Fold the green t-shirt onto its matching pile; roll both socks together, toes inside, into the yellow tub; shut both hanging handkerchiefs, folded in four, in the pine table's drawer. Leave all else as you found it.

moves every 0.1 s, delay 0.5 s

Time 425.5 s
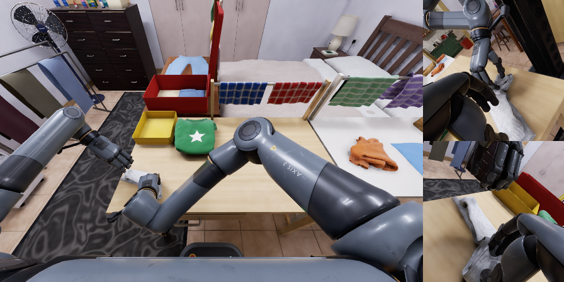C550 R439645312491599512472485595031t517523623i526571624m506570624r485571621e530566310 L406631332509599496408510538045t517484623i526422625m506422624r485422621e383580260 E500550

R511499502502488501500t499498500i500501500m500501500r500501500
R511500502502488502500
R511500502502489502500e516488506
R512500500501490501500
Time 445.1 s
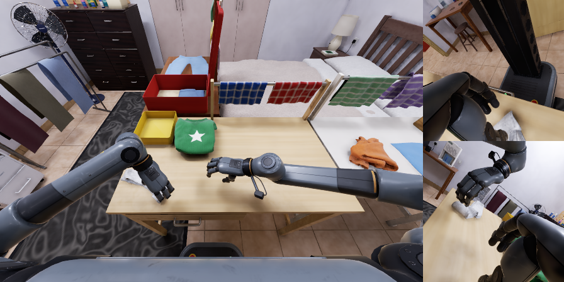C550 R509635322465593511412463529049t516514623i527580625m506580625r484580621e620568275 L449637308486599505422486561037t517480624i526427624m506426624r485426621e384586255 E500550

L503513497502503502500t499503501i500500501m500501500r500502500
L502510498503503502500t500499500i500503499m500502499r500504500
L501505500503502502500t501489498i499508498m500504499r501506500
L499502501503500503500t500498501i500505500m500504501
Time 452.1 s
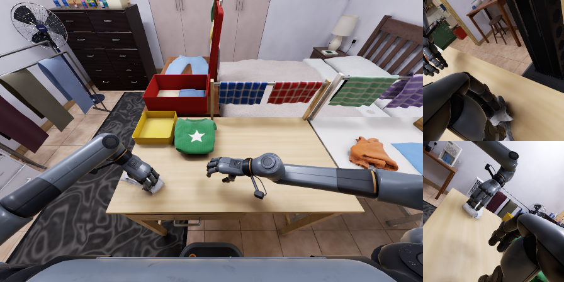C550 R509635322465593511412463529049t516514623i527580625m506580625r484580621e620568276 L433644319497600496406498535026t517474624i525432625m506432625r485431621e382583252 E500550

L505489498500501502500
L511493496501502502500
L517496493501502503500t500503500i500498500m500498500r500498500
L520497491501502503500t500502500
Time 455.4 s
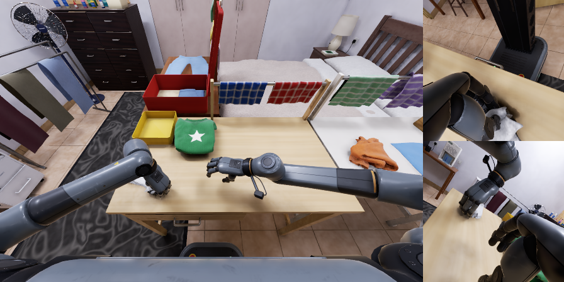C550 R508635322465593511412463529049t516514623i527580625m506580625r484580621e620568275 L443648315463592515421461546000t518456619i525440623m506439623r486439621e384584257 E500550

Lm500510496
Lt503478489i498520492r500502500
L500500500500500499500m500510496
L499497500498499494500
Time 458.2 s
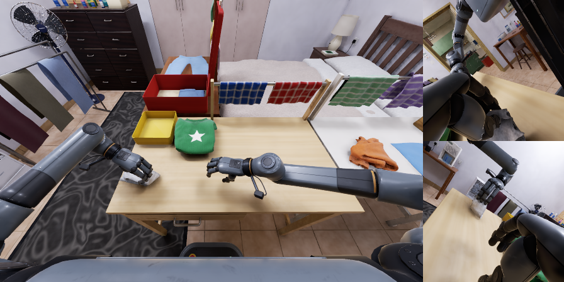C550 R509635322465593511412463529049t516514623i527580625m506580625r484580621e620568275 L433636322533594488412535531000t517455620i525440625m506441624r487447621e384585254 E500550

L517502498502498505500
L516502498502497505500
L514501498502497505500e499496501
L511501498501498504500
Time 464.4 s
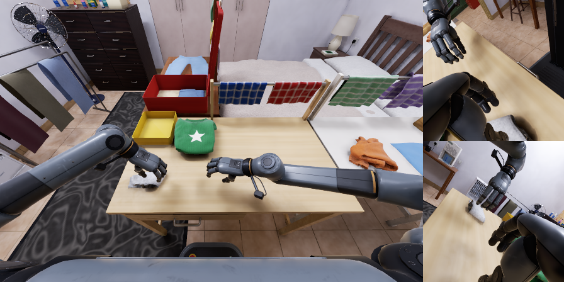C550 R508635322465593511412463529049t516514623i527580625m506580625r484580621e620568275 L441634323486599496402487511043t517483624i526423625m506424625r485423621e379575255 E500550

L502510500501504504500t500502500m500499500
L502513500501504504500i500499500m500498500r500498500
L502515499501504504500i500498500
L503515500501504504500t500501500
L503514500501504504500t500502500m500499500r500499500
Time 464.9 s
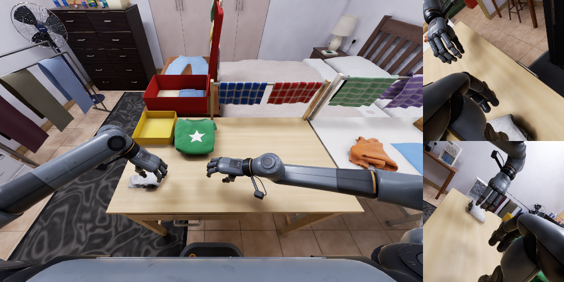C550 R509635322465593511412463529049t516514623i527580625m506580625r484580621e620568275 L441636323484599497402485513044t517483624i526423625m506423625r485423621e380576255 E500550

L503513499501504504500i500498500m500498500r500498500
L503511499501504503500
L502509500500504503500t500499500i500501500m500501500r500501500
L499505501500502504500
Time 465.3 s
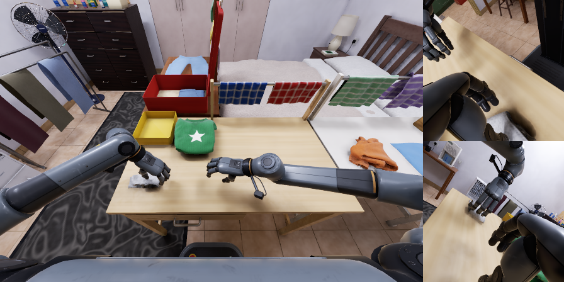C550 R509635322465593511412463529049t516514623i527580625m506580625r484580621e620568275 L442641323478598499404479518047t517485624i526421625m506421625r485421621e381578258 E500550

L498502501501499503500t500497500i500503500m500503500r500503500
L497502501501498503500t500496499m500501499r501506500
L496502501501497503500t501487498i499507499m500504499r501506500
L496503501501497503500t502477496i499513498m500507499r500505500
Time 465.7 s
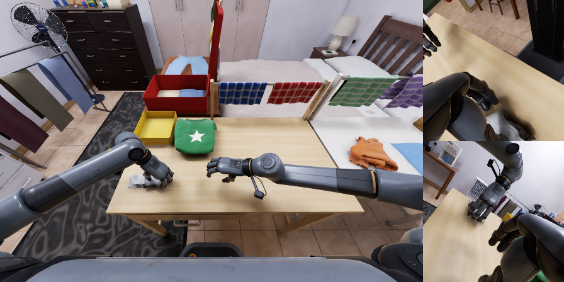C550 R509635322465593511412463529049t516514623i527580625m506580625r484580621e620568275 L443647323473596502407473524051t516487624i527419625m506419625r484419621e383581260 E500550

L497502501500497503500t503468491i499519496m500511498r500504500
L498500501500498503500t503473491i499517496m500511498r500505500
L498500501501498503500t501486495m500509498r501508500
L498500501501498503500t500498500i500506499m500505500r501508500
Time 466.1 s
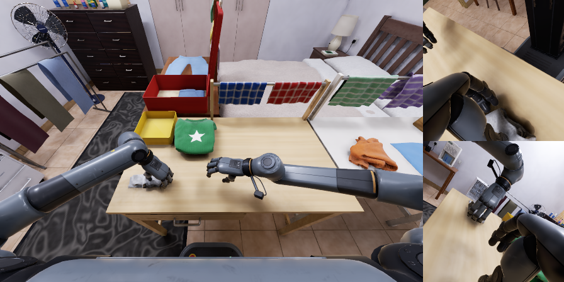C550 R508635322465593511412463529049t516514623i527580625m506580625r484580621e620568276 L442647323468595502408469523044t517483623i526422625m506422624r485424621e383582261 E500550

L498500501501498503500t500502502i500504500m500503501r501506499
L498500501501498503500t499504502i500502500m500502501r500504499
L498500501500498503500t499504502i500502500r500504500
L498500501500497503500t499504501i500501500
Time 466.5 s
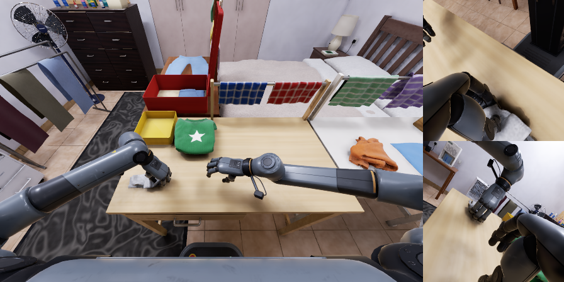C550 R509635322465593511412463529049t516514623i527580625m506580625r484580621e620568275 L441648324464593502408465519005t519457618i525437622m506434622r485430621e384582261 E500550

L498500501t500501501i500502500m500502500
L497500501500498499500t501491497i500506498m500504499r500502500
L495498501500497495500t502481493i499511497m500506498
L495498500499498493500t503476489i499515495m500508497
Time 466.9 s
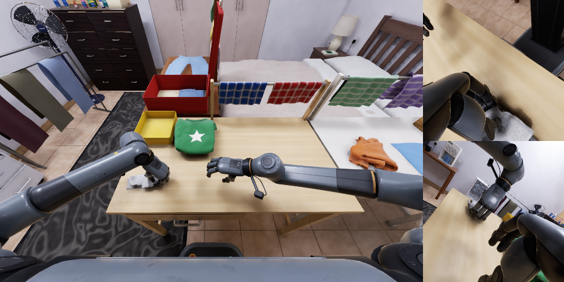C550 R509635322465593511412463529049t516514623i527580625m506580625r484580621e620568275 L440648324460592502410460516007t518461621i525438623m506437624r486438621e384582262 E500550

L495498501499498493500t503477489m500508497r500501500
L493498501499498493500t504476489i499516494m500509497r500502500
L493499501499499493500t504476488
L496499500t504476488i499517493m500510497r500502500
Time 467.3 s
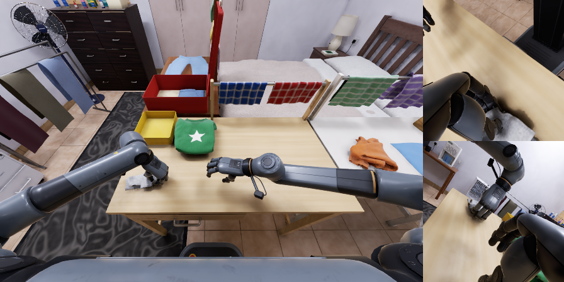C550 R509635322465593511412463529049t516514623i527580625m506580625r484580621e620568275 L439648324460591500409460512005t518461621i525440623m506439623r486441621e384582262 E500550

L498499500500500499500t504475488i499518493r500502500
hold
L500500500500500499500m500511496r500502500
L499497500500500493500t504474487i498519492
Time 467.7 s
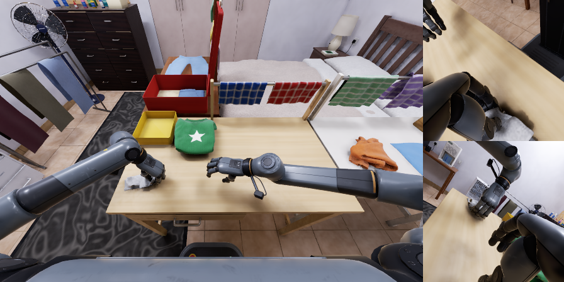C550 R509635322465593511412463529049t516514623i527580625m506580625r484580621e620568275 L437647325470595498405470510003t517459621i525440624m506439624r486443621e382580258 E500550

L497493500501499487500
L496488500501499484500r500502499
L496483500501499484500t504474487i498520492m500512495
L496482501501498484500
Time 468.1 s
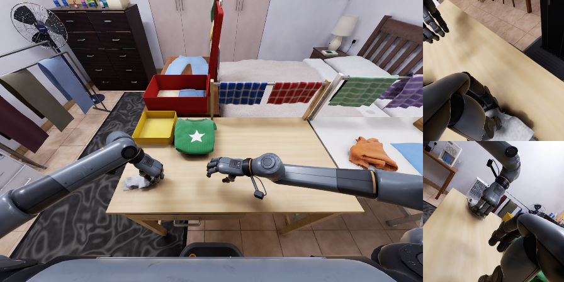C550 R508635322465593511412463529049t516514623i527580625m506580625r484580621e620568275 L436647325472596498404473510002t517459621i525440624m506440624r487444621e381579257 E500550

L496483500501498485500
L493489499500498486500t505474487r500501500
L489491500499498486500i498521491m500513494
L485493500499498487500
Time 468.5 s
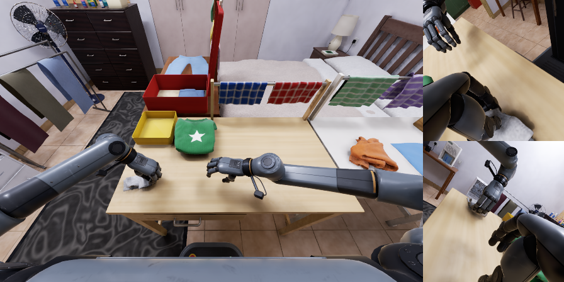C550 R509635322465593511412463529049t516514623i527580625m506580625r484580621e620568275 L436644324492600498401492509002t517458621i525439625m506439625r487446621e380578253 E500550

L483494499499498487500
L486495499499498487500
L489497500499498488500
L494499500499499493500
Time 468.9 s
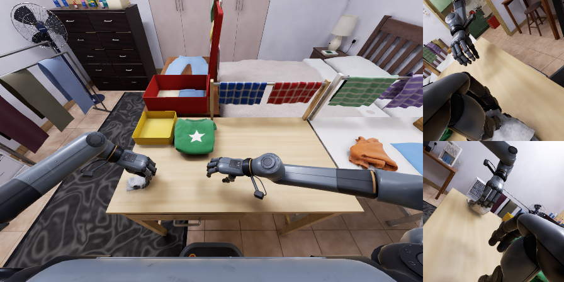C550 R508635322465593511412463529049t516514623i527580625m506580625r484580621e620568275 L434637325514599500401514506002t516458621i525440625m506439625r487447621e379577248 E500550

hold
R500500500
hold
hold
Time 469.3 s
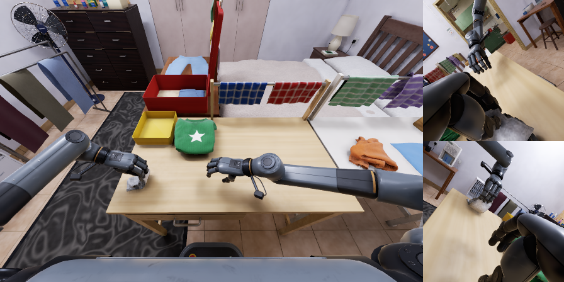C550 R509635322465593511412463529049t516514623i527580625m506580625r484580621e620568275 L428634325534594500406534503001t516457621i525440625m506439626r487447621e380580244 E500550

hold
hold
hold
L500500500
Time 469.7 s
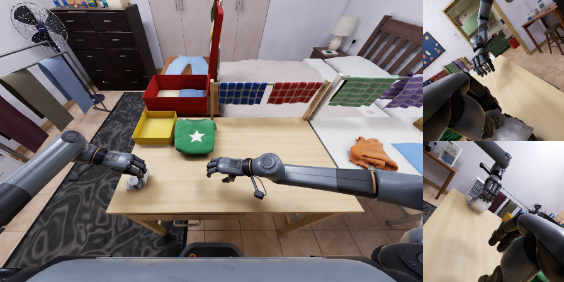C550 R508635322465593511412463529049t516514623i527580625m506580625r484580621e620568275 L427634325537593499407537502001t516457621i525440625m506439626r487447621e380582244 E500550

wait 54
L496501499500498495500
L493501498500496491500
L489502497500496489500
L486503497500497489500
L486504497500497489500
L487504498500496490500e503506498
L489505498501496491500
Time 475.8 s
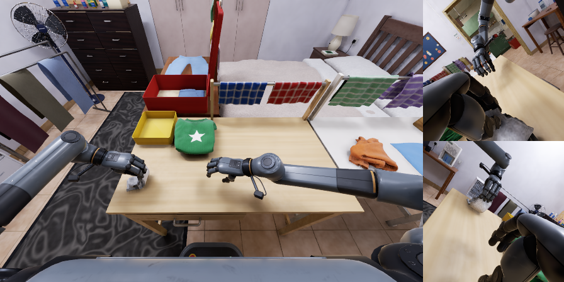C550 R508635322465593511412463529049t516514623i527580625m506580625r484580621e620568275 L427634325540592500408540501001t516457621i525440625m506439626r487447621e381582243 E500550

L489506497501497492500
L490508497500497493500
L491509498500497493500r500501500
L494509499501497493500
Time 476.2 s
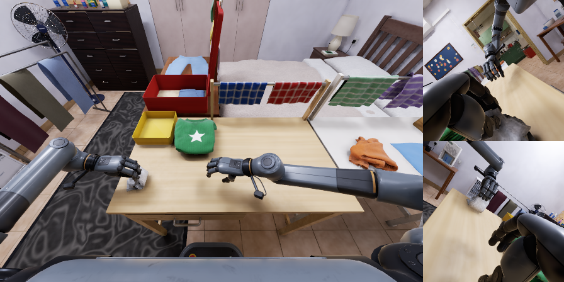C550 R508635322465593511412463529049t516514623i527580625m506580625r484580621e620568275 L422635323555584502416555496001t516457621i525440625m506439626r487447621e383586241 E500550

L496507499501497494500t505478489i498520492m500513494
L497503499499499501500t504483493i499517494m500512495
L498500500497501510500t503485494i499516494m500511495
L500499500497501514500t503490497i499513496m500509496r500499500
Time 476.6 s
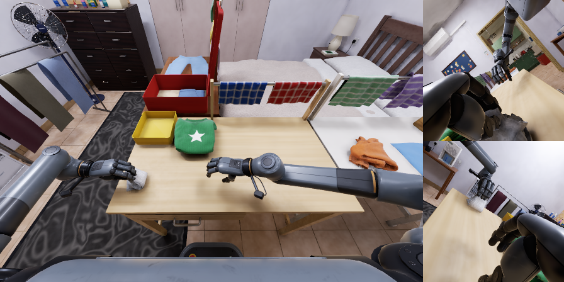C550 R508635322465593511412463529049t516514623i527580625m506580625r484580621e620568276 L417638322565576506424565492001t516456621i525439625m506439626r487447621e385589241 E500550

L500500500497501514500t502501500i500505498m500504497r500495500
L499500500497501514500t501508502i500500499m500501498r499492500
L499500500497501514500t501508502e490481498
L499500500496501514500t500509502i500497500m500498500r500495500
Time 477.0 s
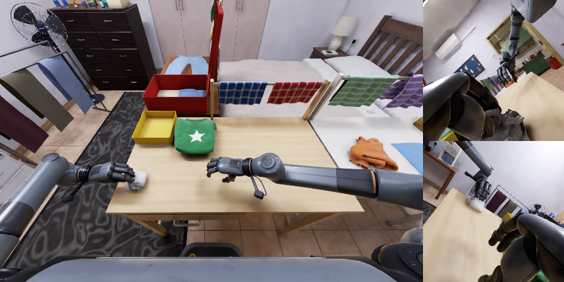C550 R509635322465593511412463529049t516514623i527580625m506580625r484580621e620568275 L415640322569572509429569490001t516457621i525439625m506438626r487447621e387592241 E500550

L499499500496500514500t500507501i500497500m500497500r500497500
L499500500498500513500t500506500i500496500m500496500r500495500
L499501499499500512500t500501500i500498500m500498500r500498500
L498502499498500512500t500503499i500495500m500495500r500495500
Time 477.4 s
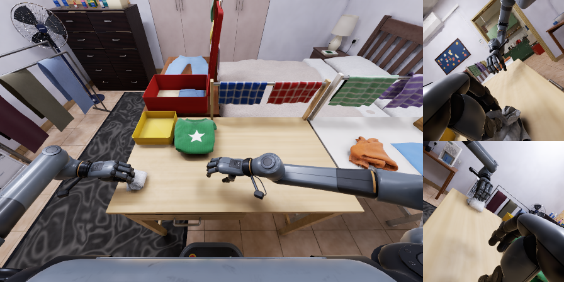C550 R508635322465593511412463529049t516514623i527580625m506580625r484580621e620568276 L414641322552585504415552489006t517462622i525440625m506440625r487443621e383586239 E500550

L498502500498500512500t500501500i500498500m500498500r500498500
L498502500499500511500t500506500i501494500m500494500r499494500
L498502500499500511500t500502500i500498500m500498500r500497500
L499502500498500512500t500507500i501494500m500493500r499493500
